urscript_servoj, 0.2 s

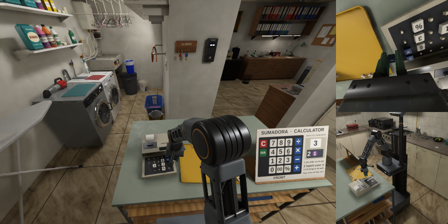R joints -12 21 119 0 41 22, 439 84 79, -1 0 -100, 16 99 -1, 18. Torso joints 497. Base. Camera 28 159 702, 82 -7 -57, -9 -100 0
servoj([-0.2177, 0.3616, 2.0772, -0.0044, 0.7097, 0.3812])
rq_move(206)
set_torso([0.497])
set_base([0.000, 0.000, 0.0000])

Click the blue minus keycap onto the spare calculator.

servoj([-0.3024, 0.3691, 2.0999, 0.0083, 0.6799, 0.2656])
rq_move(255)
set_base([0.000, 0.000, 0.0001])
